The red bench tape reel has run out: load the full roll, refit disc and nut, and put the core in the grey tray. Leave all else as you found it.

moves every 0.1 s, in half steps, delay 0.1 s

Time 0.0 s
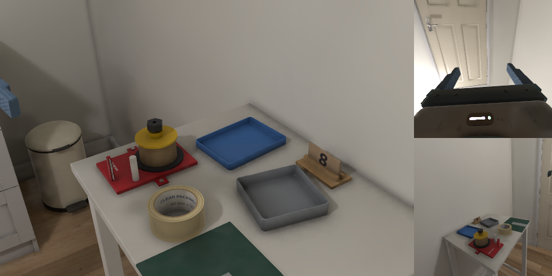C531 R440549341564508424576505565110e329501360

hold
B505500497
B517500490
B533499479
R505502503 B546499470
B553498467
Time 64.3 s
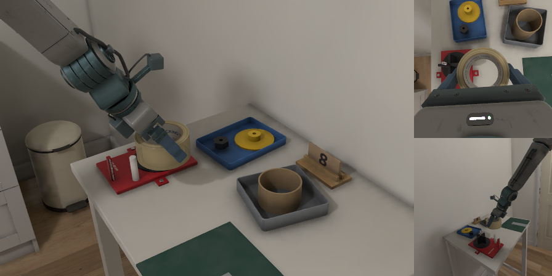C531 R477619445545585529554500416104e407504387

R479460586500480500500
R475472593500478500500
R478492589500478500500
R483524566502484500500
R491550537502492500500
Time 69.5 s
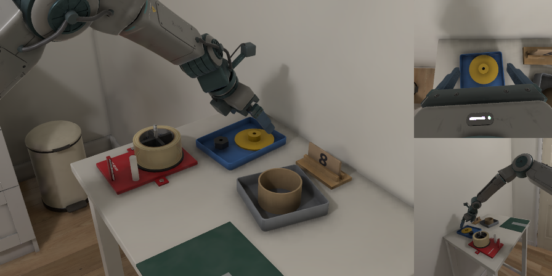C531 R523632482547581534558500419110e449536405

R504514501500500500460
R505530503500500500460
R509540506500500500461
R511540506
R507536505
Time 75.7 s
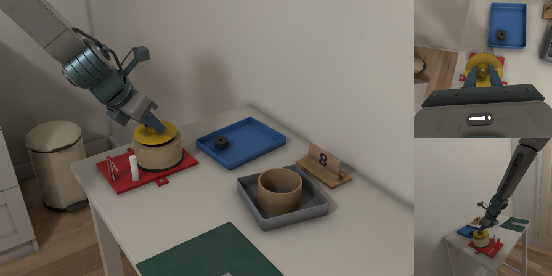C531 R470625469542581540570499428027e398509417

R500508500e500504510
R500508500e498504510
R500508500e498504510
R500508500e498506510
R500508500e498504510
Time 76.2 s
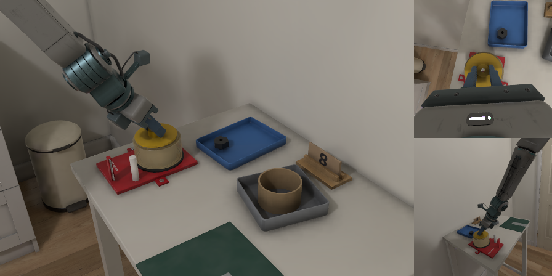C531 R470628469542581540570499428027e397510419

R500506500e498504510
Re498502508
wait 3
R500500500
hold
hold
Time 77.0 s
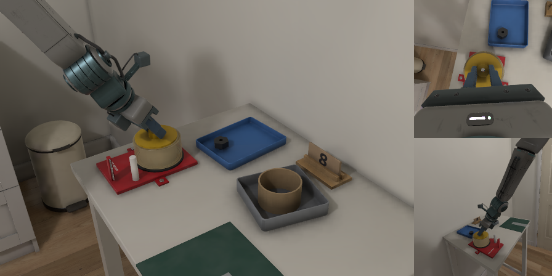C531 R470628469542581540570499428027e397511420

hold
R500500500500500500523
hold
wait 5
Re515496487
hold
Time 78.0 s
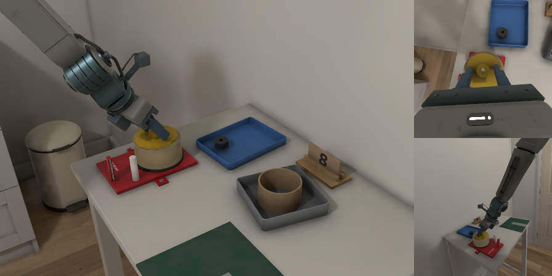C531 R470628469542581540570499428050e399510419

Re520496480
hold
R500500498500500502500e516498481
Re516498481
Re515498485
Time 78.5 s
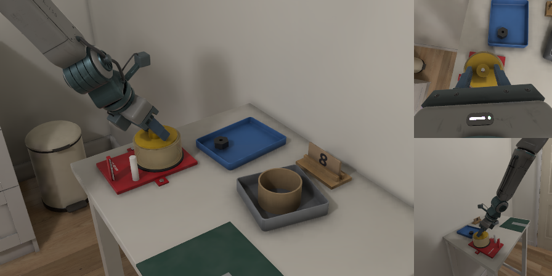C531 R470628469542582540570500428050e403509414

hold
R500500502e510498490
Re513498488
R500492500
R498476500
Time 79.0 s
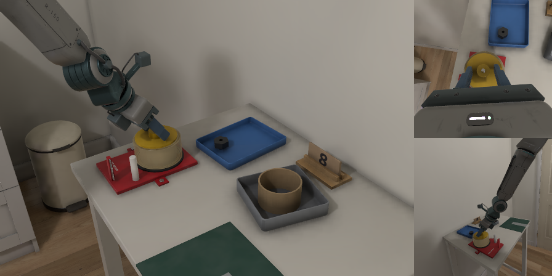C531 R471628469542582540570500428050e405509412

R504464501498500502500
R524462505495502507500
R539466510489504512500e540502463
R556484513484504519500e557518489
R564508519481504523500e577538513
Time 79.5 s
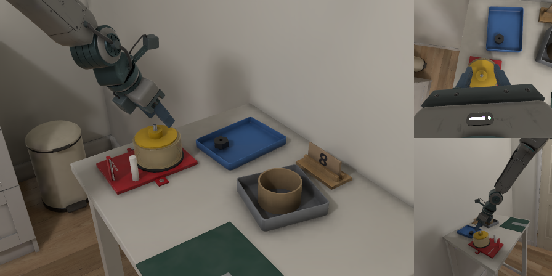C531 R478619471535588532568500427050e413509404

R573522521481506525500e584550527
R576524519479508524500e585560535
R574522519478508526500e582570541
R572524518479506524500
R562528515479506522500
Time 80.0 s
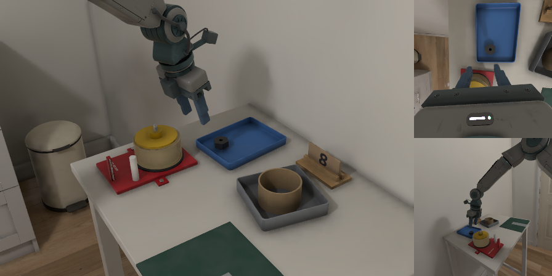C531 R496625475516598514563501423050e435526414

R545534511481506523500
R525534505484504517500
R512530500490502510500
R502516498495502505500
R500506498
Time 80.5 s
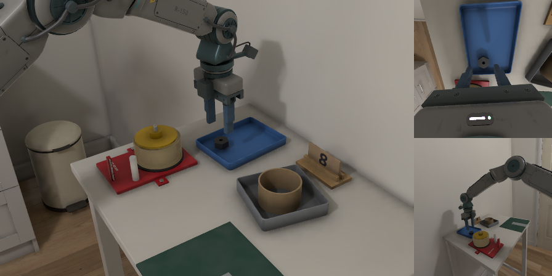C531 R504633477500600500560500420050e445541422

hold
hold
R500514500500500500494
R500530500
R500540500
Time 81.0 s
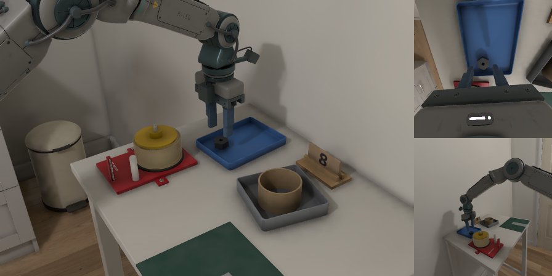C531 R505637477500600500560500420044e446543422

R500542500
R500534500
R500526500
R500512500
hold
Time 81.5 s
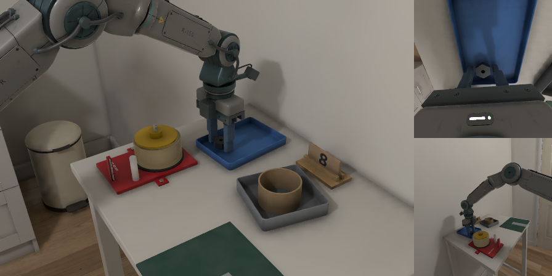C531 R505645477500600500560500420044e447546423

hold
R500500500500500500479
hold
hold
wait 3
R500494500500492500490
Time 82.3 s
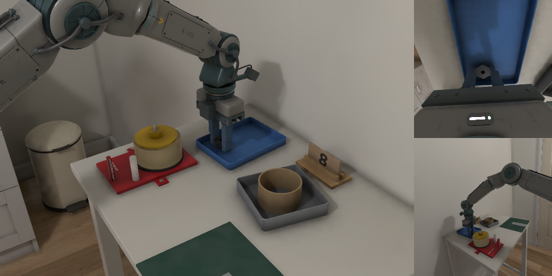C531 R505645477500600500560500420031e447546423

R500486500500482500500
R500478498500474500500
R498476498500468500500
R498474500500464500500
R496476499500464500500
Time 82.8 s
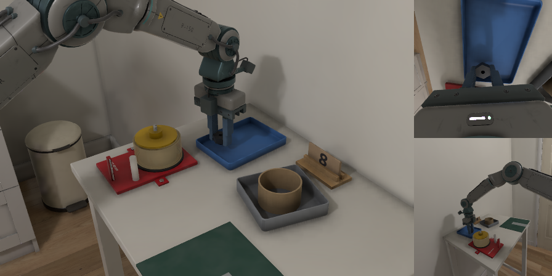C531 R504640477500600500576500435030e447544421

R495476497500464500500
R490476498500462500500
R488478498500462500500
R489480496500464500500
R489480496500464500500
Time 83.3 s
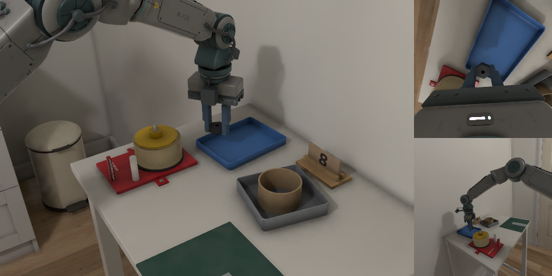C531 R502634476500600499594500465030e446540418

R484480497500462500500
R483484495500462500500
R481484494500464500500
R479486494500464502500
R478486496500464502500
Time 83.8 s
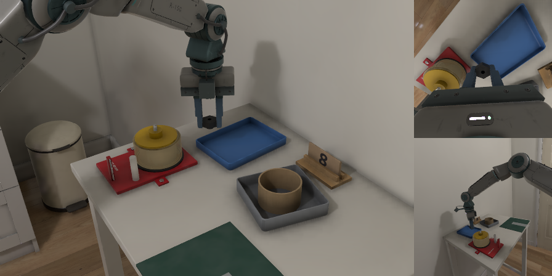C531 R498629475500600500600500500030e445536414

R479486494500464500500
R475488493500462500500
R475488493500462500500
R475488493500464500500e498486477
R475488493502464502500e498486477
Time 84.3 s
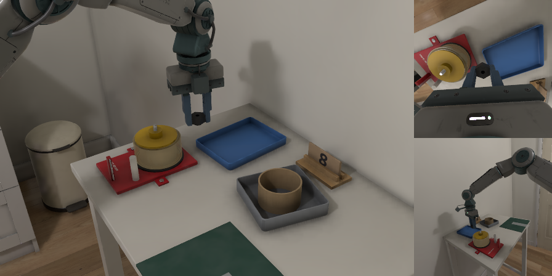C531 R490626473500600499593500538030e443531409

R475488493500464502500e493486482
R475488495500462500500
R475490493500462500500
R475488493500464500500
R475488493500464500500
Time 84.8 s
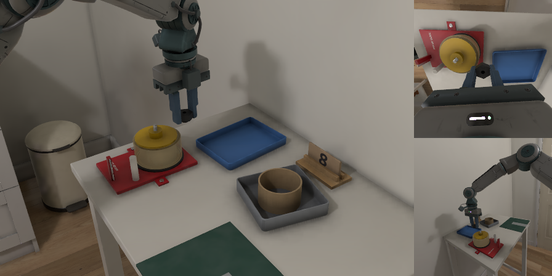C531 R484623472500600500576500565030e441527404

R475488493500464500500
R477488493500464502500
R477488493500464502500
R475488493500462500500
R473488493500462500500
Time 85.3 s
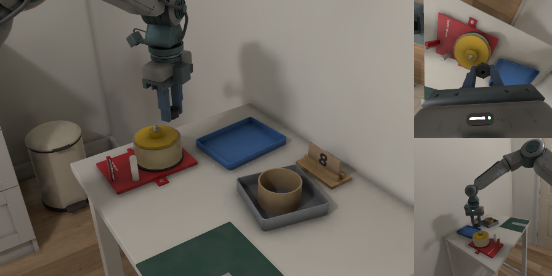C531 R477619470500600500546500589030e439524400

R475490493500464500500
R478492496500464500500
R481496494500464500500
R483500495500464502500
R484506497500462502500
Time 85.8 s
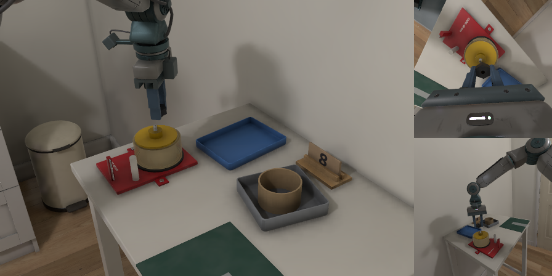C531 R471618468500600499516500599030e437522397

R490512498500464500500
R494514499502466500500
R496514499502474500500
R498512498500482500500
hold
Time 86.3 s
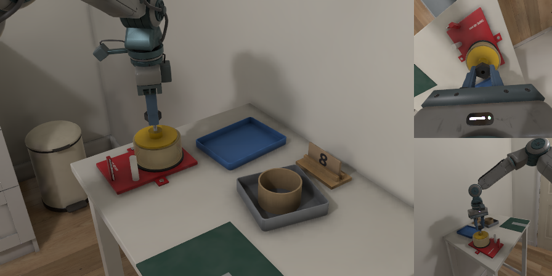C531 R469621468500600500486500599030e440523395

R500502500500498500500
hold
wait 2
R502500500
R504504501
R502506500
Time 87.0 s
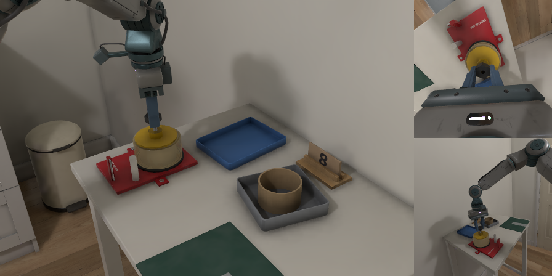C531 R470622468500600500484500599030e440524395

R500508500
R500510500
R500512500
R500510500
R500508500
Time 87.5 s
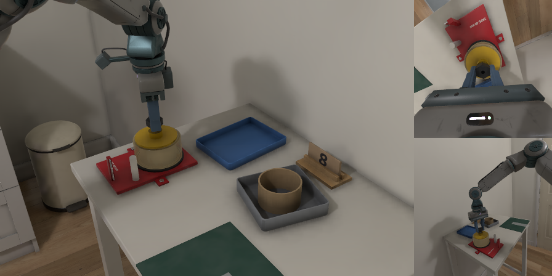C531 R470624468500600500484500599030e441525396

R500500500
hold
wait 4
R500500500500502500500
R500500500500516500500
R500500500500532500500
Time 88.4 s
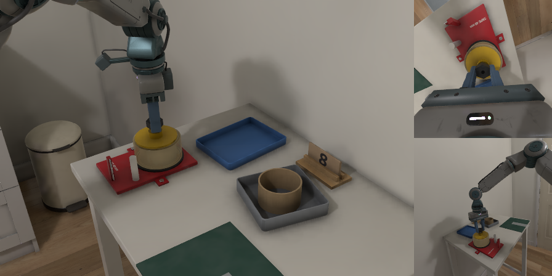C531 R470624468500600500486500599030e441524396

R500502500500550500500
R500502502500568500500
R500502502498586500500
R500502502498600500500
R500502502498606500500
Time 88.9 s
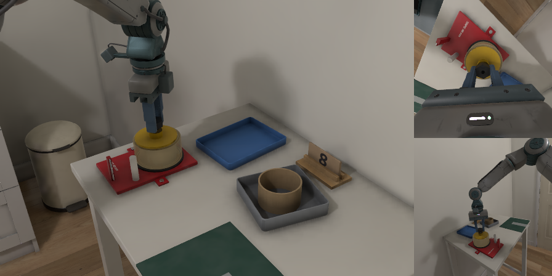C531 R470624468500600500546500589030e435521401

R500502502498606500500
R500502502498606500500
R500502502498602500500
R500502502498578500500
R500502502498550500500
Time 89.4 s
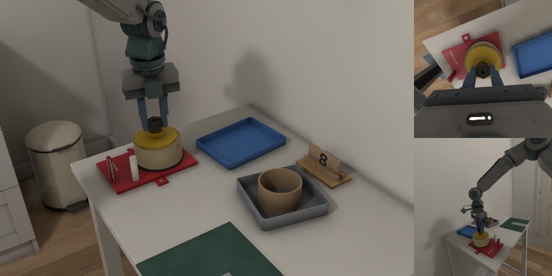C531 R470624468500600500600500507030e429518406

R500502502498538500500
R500502502498534500500
R500502502498534500500
R500502502498534500500
R502502502498534500500
